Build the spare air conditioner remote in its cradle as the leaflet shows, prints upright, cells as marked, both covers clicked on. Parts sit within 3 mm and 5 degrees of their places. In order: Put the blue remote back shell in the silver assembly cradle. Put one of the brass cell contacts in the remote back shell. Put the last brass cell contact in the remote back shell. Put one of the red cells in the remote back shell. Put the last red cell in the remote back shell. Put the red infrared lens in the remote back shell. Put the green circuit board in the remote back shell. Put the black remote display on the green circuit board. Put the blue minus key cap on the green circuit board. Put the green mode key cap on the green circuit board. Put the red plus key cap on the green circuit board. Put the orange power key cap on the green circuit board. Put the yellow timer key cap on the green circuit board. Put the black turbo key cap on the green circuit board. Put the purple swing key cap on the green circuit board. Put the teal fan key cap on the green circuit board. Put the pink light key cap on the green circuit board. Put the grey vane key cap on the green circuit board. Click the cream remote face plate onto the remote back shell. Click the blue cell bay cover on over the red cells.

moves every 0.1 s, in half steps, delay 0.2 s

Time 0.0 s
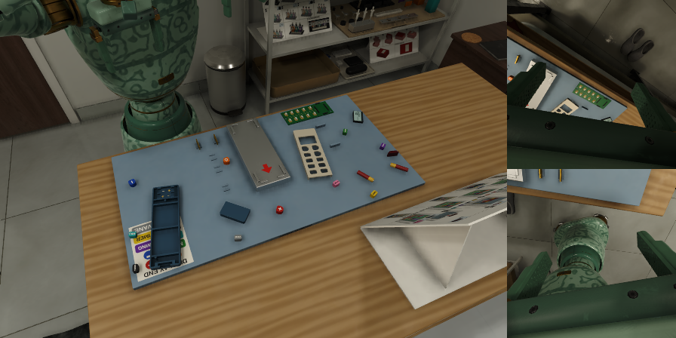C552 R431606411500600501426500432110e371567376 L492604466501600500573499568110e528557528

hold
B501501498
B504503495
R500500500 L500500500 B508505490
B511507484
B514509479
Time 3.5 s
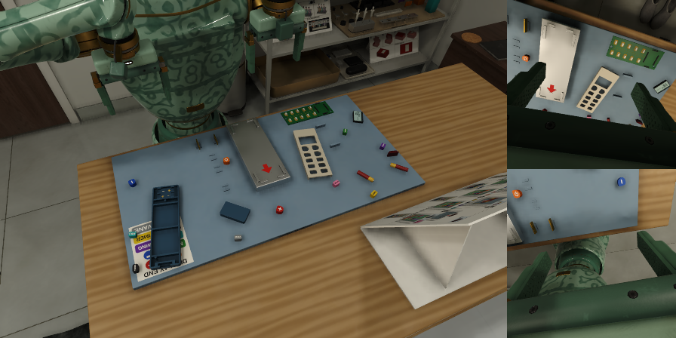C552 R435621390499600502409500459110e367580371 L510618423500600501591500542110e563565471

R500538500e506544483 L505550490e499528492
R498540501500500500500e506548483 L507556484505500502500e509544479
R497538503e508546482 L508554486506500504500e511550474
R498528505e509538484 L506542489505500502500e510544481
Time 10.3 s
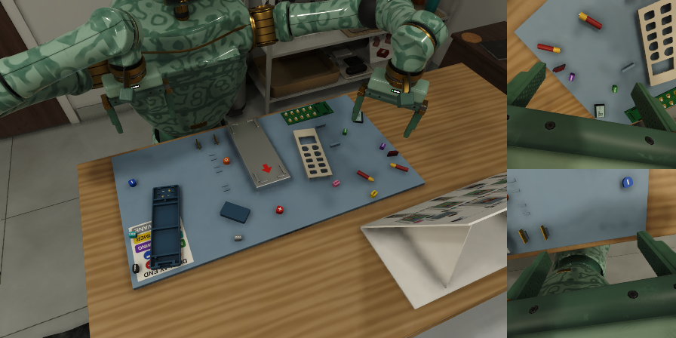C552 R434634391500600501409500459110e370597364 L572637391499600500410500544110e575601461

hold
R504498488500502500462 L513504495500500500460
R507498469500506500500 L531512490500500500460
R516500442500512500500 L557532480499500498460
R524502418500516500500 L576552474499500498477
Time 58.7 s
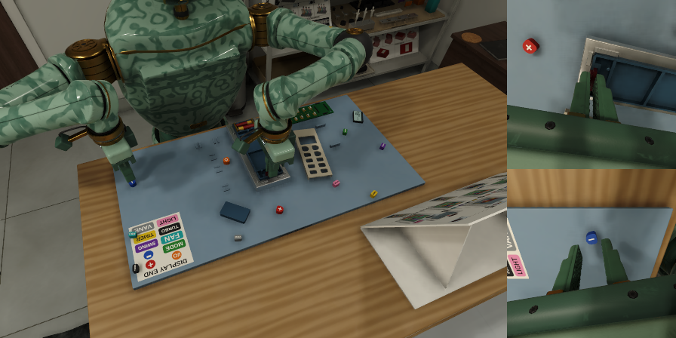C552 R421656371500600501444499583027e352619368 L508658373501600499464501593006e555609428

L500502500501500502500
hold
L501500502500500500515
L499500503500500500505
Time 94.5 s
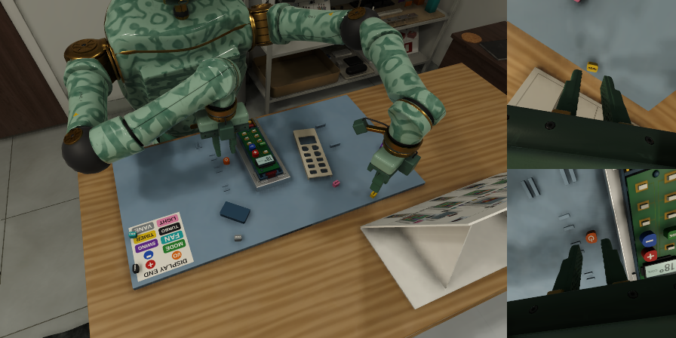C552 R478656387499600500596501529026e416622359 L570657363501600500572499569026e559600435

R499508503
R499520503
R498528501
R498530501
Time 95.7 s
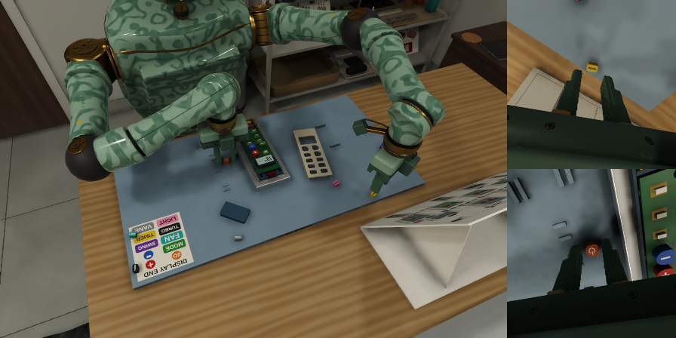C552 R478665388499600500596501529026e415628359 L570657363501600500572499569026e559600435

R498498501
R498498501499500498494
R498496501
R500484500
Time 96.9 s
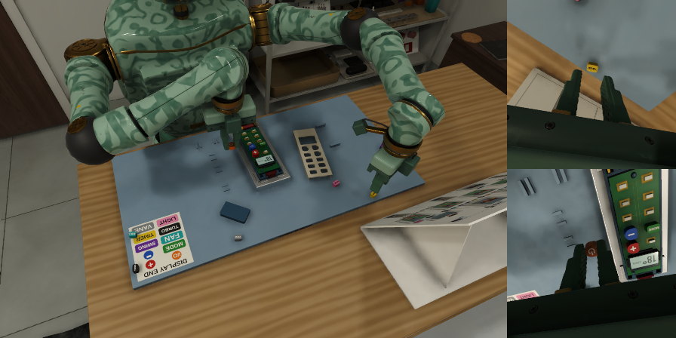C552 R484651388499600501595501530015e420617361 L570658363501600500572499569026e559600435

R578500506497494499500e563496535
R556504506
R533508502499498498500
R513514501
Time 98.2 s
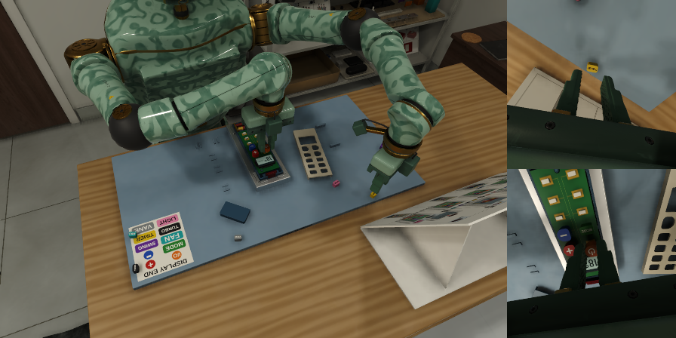C552 R504654389499600500593501536015e437616370 L570658363501600500572499569026e559601435

R498506501 L499526503
R498506501 L498518501
L498510501
L498504501
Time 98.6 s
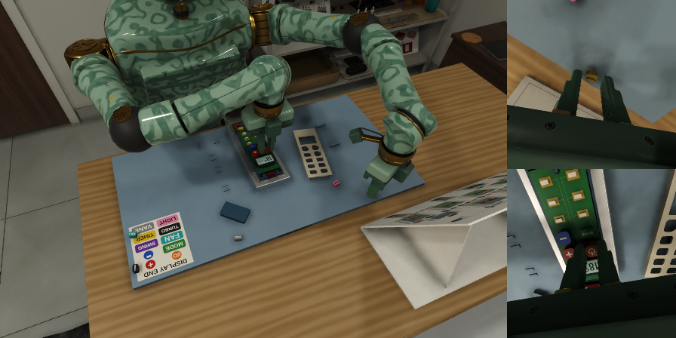C552 R503656389499600500593501536015e437618369 L570665364501600500572499570026e561603435

hold
hold
R501498502499500498515 L501498502498500501484
R501498502499500498504
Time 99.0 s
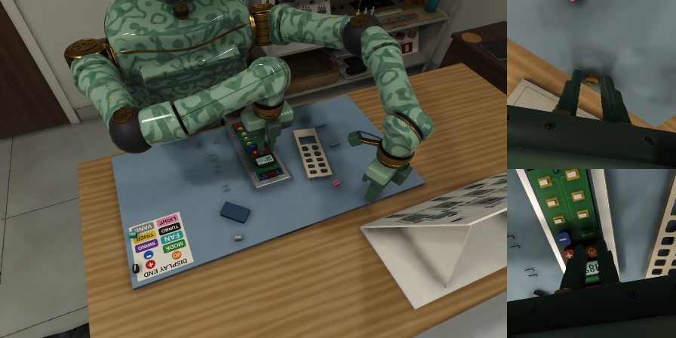C552 R503657389499600500593501536015e437618369 L570666364501600500572499570026e561604435

L500498500500500500494
hold
R498498501 L498496501
R498484501 L499484503
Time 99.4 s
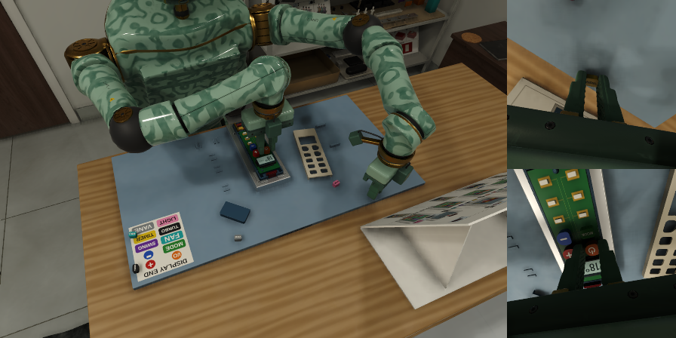C552 R504657389500600500593500536019e437618369 L570666364501600500572500570015e561604436

R498472501 L499466503
R498472501 L497442503
R495480498500502500500 L495430504
R483490483500512500500 L477444513500504500500
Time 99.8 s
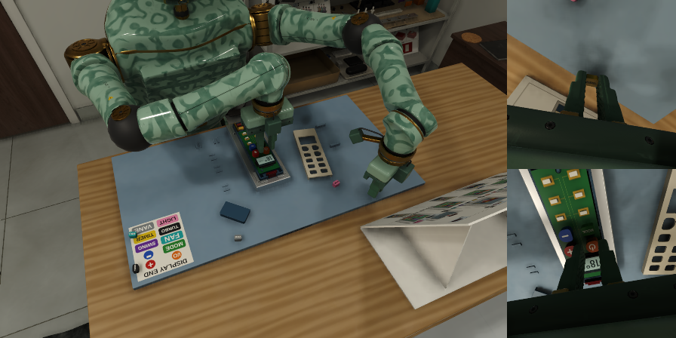C552 R503654389500600500593500536019e437616369 L570663364501600500572500570015e561603436

R464496463500524500507 L453470523500508500500
R440498435500542500500 L427488537502510499500
R421500415500556500500 L403496549503514501500
R411500406502562499500 L389498557501516502500
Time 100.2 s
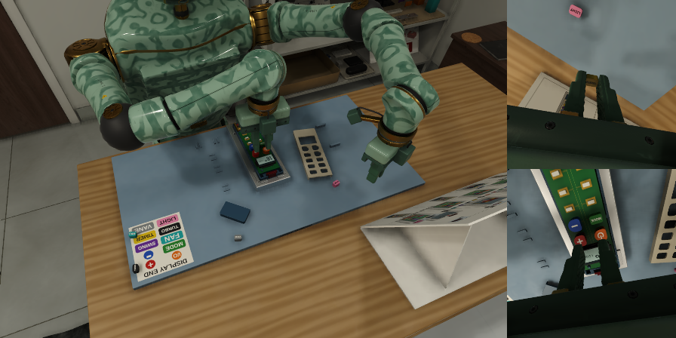C552 R499651385500600500596500527019e433615367 L565652366501600499574500568015e561596439

R408498403503564501500 L385500558501516502500
R408498403501564502500 L386500560501518502500
R409500400499564503500 L385500558501518502500
R407500401499566503500 L385500558501518502500
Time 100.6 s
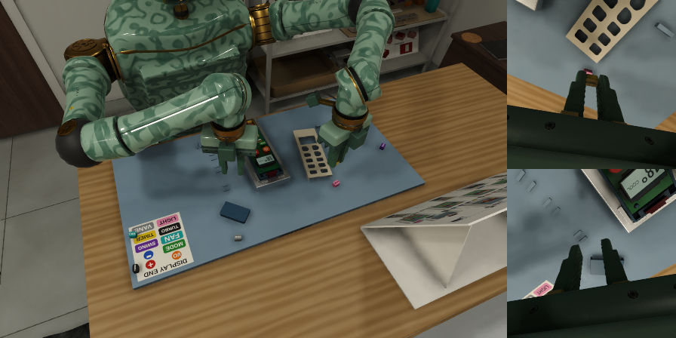C552 R481651365500600501599500483026e413617359 L543652377501600499581500559015e564592446

R407498401500566500500 L383500559503518501500
R407498401500564500500e423488500 L383500559503518501500e476484477
R407500401499564503500 L387502557501516502500e472486472
R410498402498564501500 L399500550501514502500e469488469
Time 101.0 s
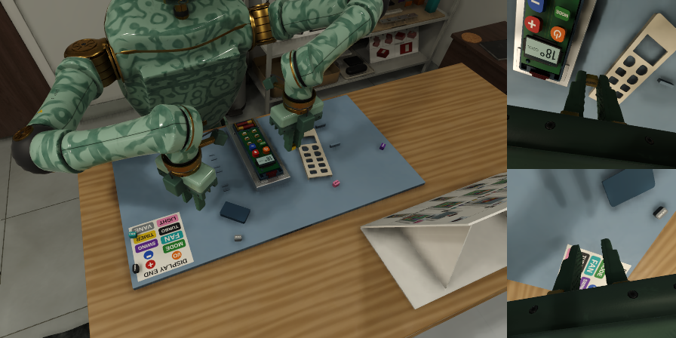C552 R461651344501600501579500439026e394618356 L518651389501600499588500548015e563590446

R414500407498562501500 L415500542501512502500
R430508425498550501500 L444504528501508502500
R452516448498534501500 L472508515501504502500
R476520473498518501500 L490512506501502502500
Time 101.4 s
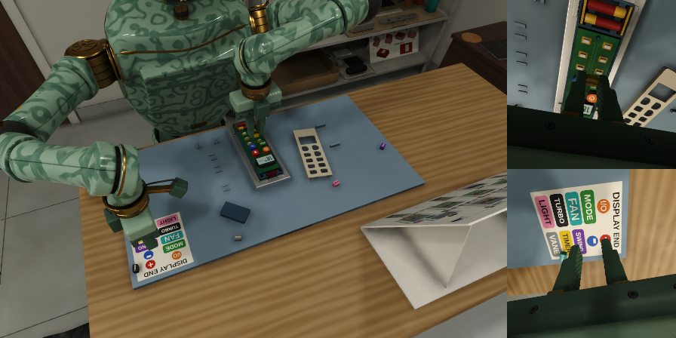C552 R441652324501600501542501409026e381617357 L496651400501600499593500538015e556587440

R492520490 L496514501
R497512499500502500500 L498510501
hold
R501498502 L501500502
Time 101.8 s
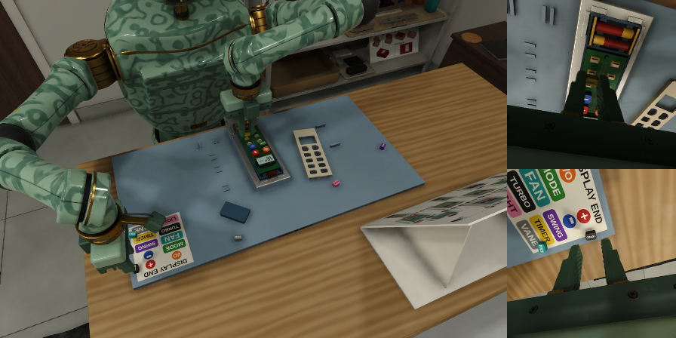C552 R434656316500600500526500403026e379620358 L493654402500600499593501536015e555588438

hold
hold
hold
R501508502500504500500 L498502501
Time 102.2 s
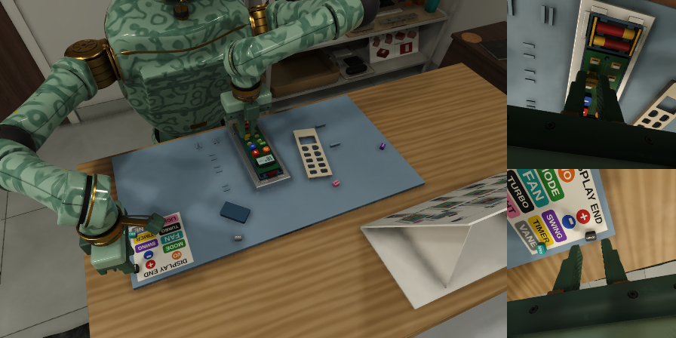C552 R434656316500600501526501403026e379620358 L493655402499600499593501536015e555588438

R501520504500506500500 L499506503
R501528504500506500500 L499508503
R501528502500506500500 L498508501
R501524502 L500508500
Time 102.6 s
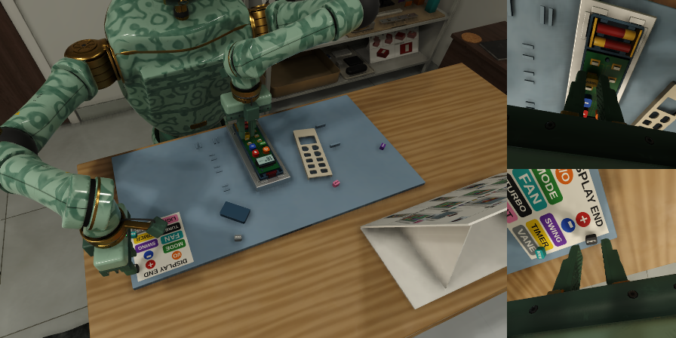C552 R435660317500600501523501403026e379621357 L493656402499600499593501536015e555589437

R500518500 L501506502
R500512500 L501506502
R498506501
R499500503
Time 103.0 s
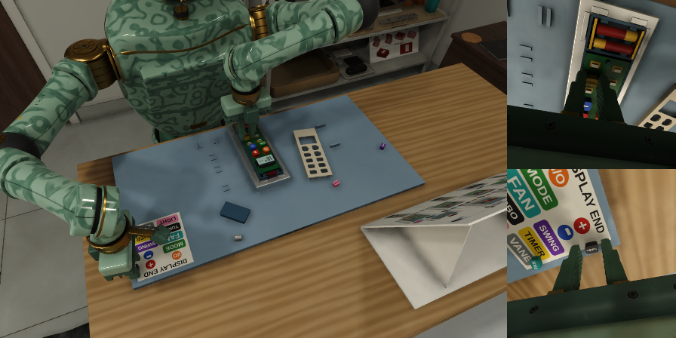C552 R435665317500600501521501402026e378625358 L493657402500600499593501536015e555589437

L498500501
hold
hold
R500498500500500500484 L500500500500500500515
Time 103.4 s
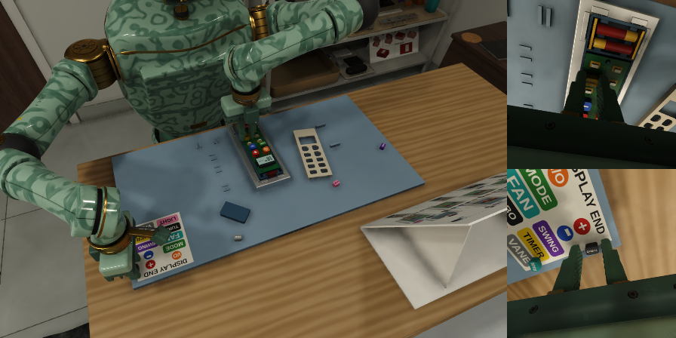C552 R435665317500600501521501402026e378626358 L493657402500600499593501536015e555590437

L500500500500500500506
hold
R501500502500500500494
R499496503 L499496503
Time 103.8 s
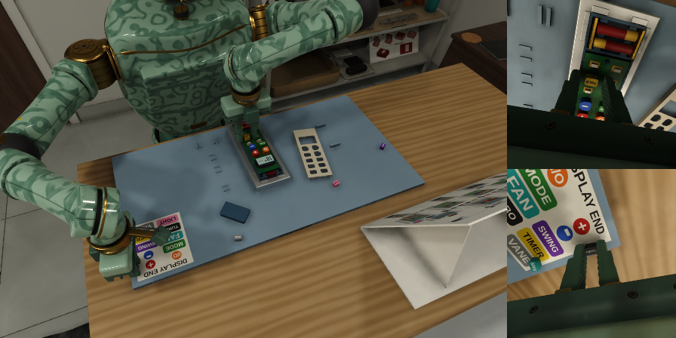C552 R435665317500600501521501402015e378625358 L493657402500600499593501536021e555590436

R498482501 L499484503
R498466501 L499470503
R501444502 L501468502
R502432506498498501500 L505476502
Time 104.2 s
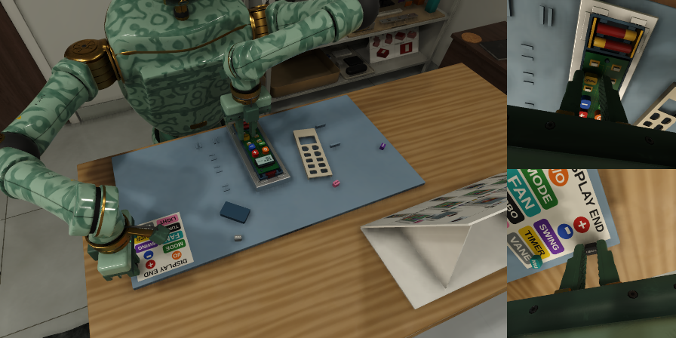C552 R435663316500600501521501402015e378625357 L493655402500600499593501536021e555589437

R513448523498488501500 L524488501500496500500
R530470544500476500500 L548494501500490500505
R551488570501462502500 L580498501500484500500
R564496593501450502500 L604498502500478500500
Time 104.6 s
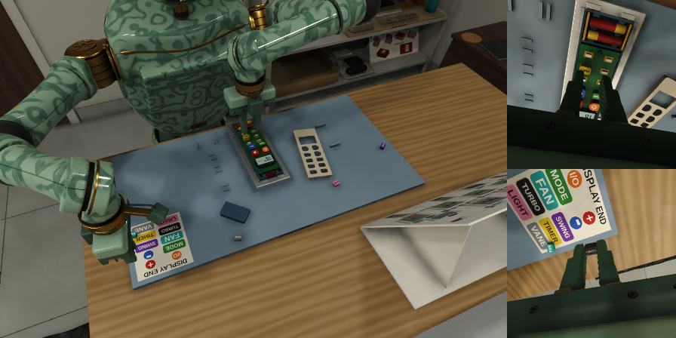C552 R437652320500600500527500404015e379617358 L496651402500600499593501538023e556587440

R573498604502442499500 L617498503500476500500
R574498606502440499500 L621498502500476500500
R575500610502438499500 L623498501499474498500
R575498610502440499500 L624500503499474498500
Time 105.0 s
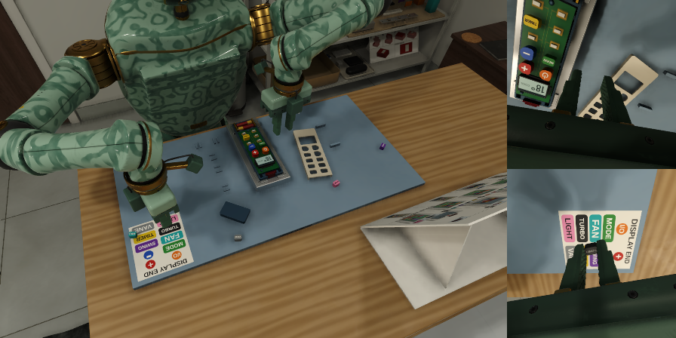C552 R451650339500600500561500421015e384616357 L519651402499600499585501552026e567590453

R575498610502440499500 L623498501501476497500e522512556
R577498609502438499500 L623498501501476497500e515506548
R577500609502438499500 L623498501501474497500
R575500610502440499500 L623498501499474498500
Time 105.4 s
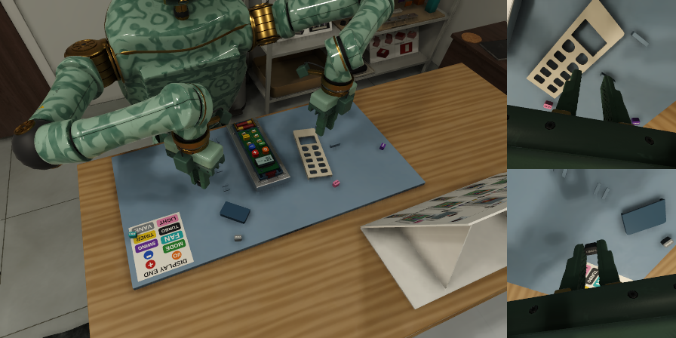C552 R468650362499600500590501456015e398615356 L546651402499600499574501567026e574594468

R575500608500440500500e598500526 L623498501499476498500
R575498608500440500500 L617500501499476498500e509520512
R573498603501442497500 L595512501501480497500e509526501
R564500593501448497500 L569526501501486497500e507522495
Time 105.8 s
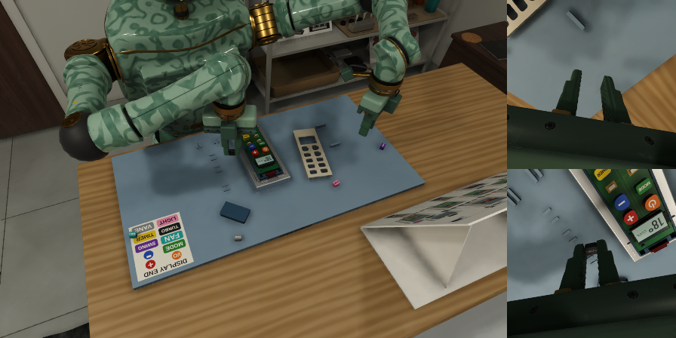C552 R485651385498600499600502500015e418614360 L572651402499600500560501580026e576597475

R546504568502462499500 L536528499e504516500
R529510542502478499500 L513522499499498496500e503508501
R514514520501490497500
R503516507 L497502499
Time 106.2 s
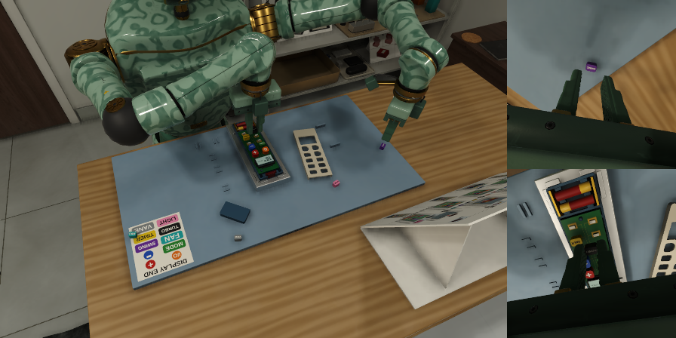C552 R497651402498600500594502533015e436612369 L585657403500600500553500585026e578601474

R498510501
R500504500
L501498502
hold
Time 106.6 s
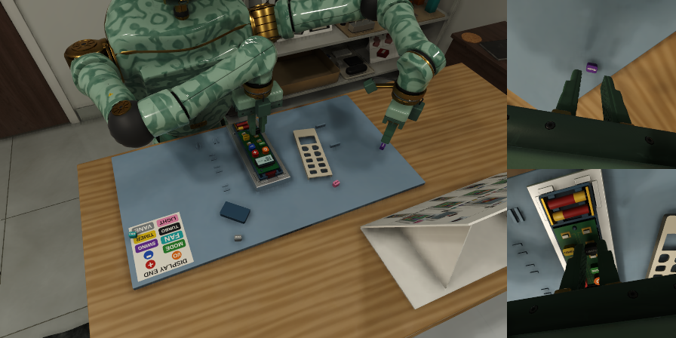C552 R498654403499600500593501536015e437614370 L585658402501600500553500585026e578602475

R498498501 L498500501
R496500500 L498508501
R495500498 L499518503
R497502499 L499528503
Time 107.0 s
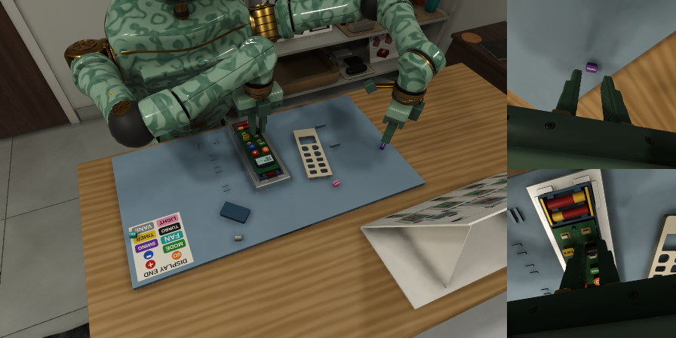C552 R498654403499600500593501536015e438615370 L585658403501600500553500585026e578602475

R498504501 L499530503501498502500
R498506501 L498524501
R500506500 L498518501500500500500
R500506500 L498510501
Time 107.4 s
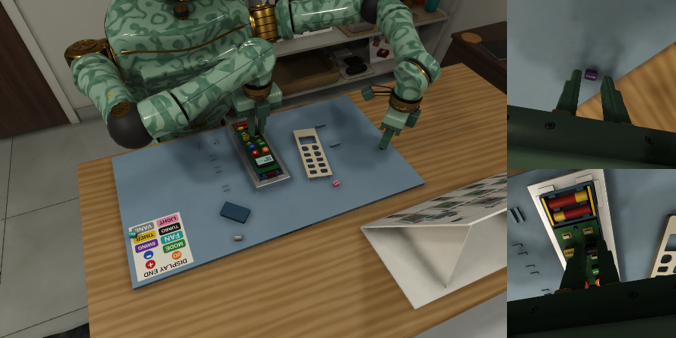C552 R498655403499600500593501536015e437615369 L585664403500600500552500585026e579604475

R499506503 L500506500
R498504501
hold
hold
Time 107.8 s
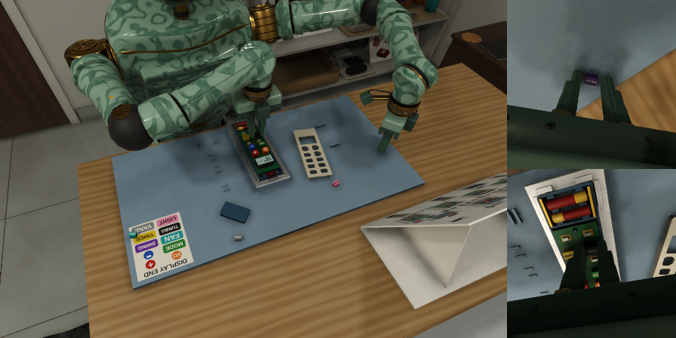C552 R498657403499600500593501536015e437616369 L585666403500600500553500585026e579606474

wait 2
L499498503
hold
R499498503500500500514 L498498501500500500483
R499500503500500500504
hold
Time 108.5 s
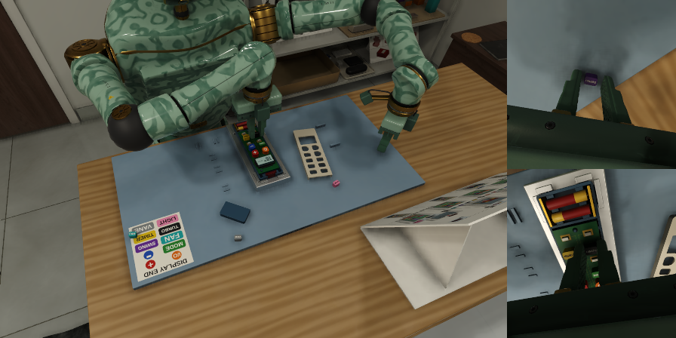C552 R498657403499600500593501536015e437616369 L585666403500600500553500585026e579606475

R496502500
R497496499 L498496501
R500484500 L501482502
R500472500 L499466503
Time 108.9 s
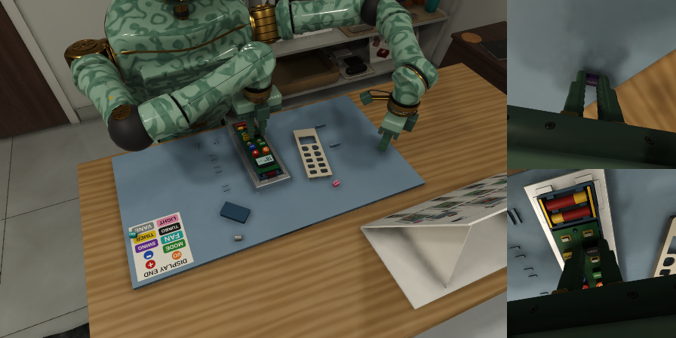C552 R498657403499600500593501536019e437616369 L585666403500600500553500585015e579606474

R498472501 L498444501
R496480500 L494430500500502500500
R481490484500502500500 L472444500500506500500
R463496465500504500507 L448470499500510500500
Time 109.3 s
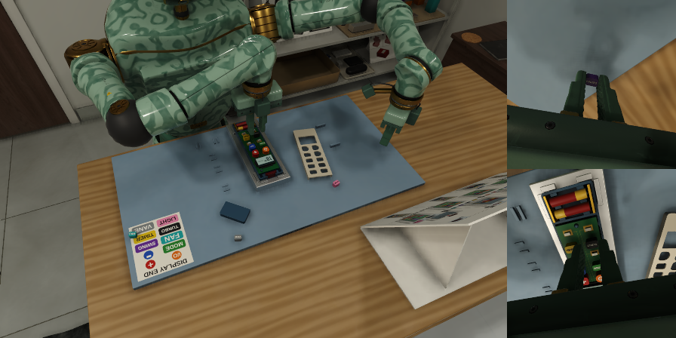C552 R498652403499600500593501536019e437613370 L585659403500600500553500585015e578603475

R440498440500508500500 L414488495500518500500
R424498420500510500500 L386496493500524500500
R412500412500510500500 L369500494500526500500
R409500411501512502500 L367500494501526502500
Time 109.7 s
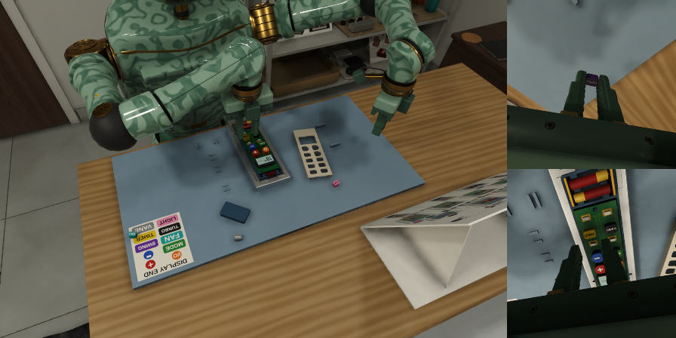C552 R490651395500600500595500532026e428613365 L574652402501600500559500580015e577599474

R408500409501512502500 L366500493501528502500
R408498407498512501500 L366500493501528502500e475476443
R408498407498512501500 L364500493501528502500e470478434
R408498407499512503500 L364500493499528503500e463482427
